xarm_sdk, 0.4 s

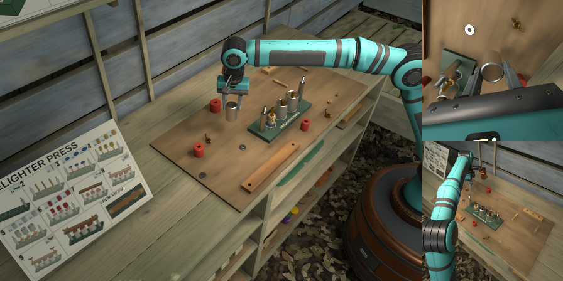R 881 285 152, 0 0 -100, 94 34 0, 41. Camera 513 1213 960, 31 -64 -70, -90 -44 0
arm.set_servo_cartesian([881.0, 284.9, 152.1, 180.0, 0.2, 109.7])
arm.set_gripper_position(317)

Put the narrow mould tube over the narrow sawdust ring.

arm.set_servo_cartesian([817.7, 232.7, 226.4, 179.9, 0.3, 106.3])
arm.set_gripper_position(238)
